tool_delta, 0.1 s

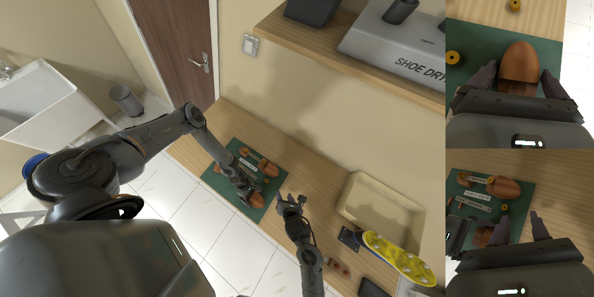R 301 765 90, 15 73 66, 98 0 -22, 44. L 173 875 94, 49 78 -38, -61 0 -79, 94. Base. Camera 904, 0 91 41, 100 0 0

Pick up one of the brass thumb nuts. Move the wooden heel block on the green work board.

R494501501504495496500 L508500486 B500500500
